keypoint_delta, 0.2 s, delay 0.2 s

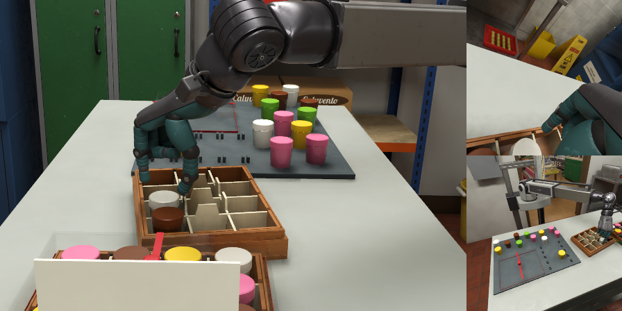R -83 283 710, 0 100 1, -83 -1 56, 28, tips 15 14 122, 15 80 123, 7 34 80, -9 30 75, -18 31 66. Base. Camera 1240, 1 33 94, 100 -3 0

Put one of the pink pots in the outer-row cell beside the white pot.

R547468567502500494500500506t500499500i500501500m500502505r500501503l500501502
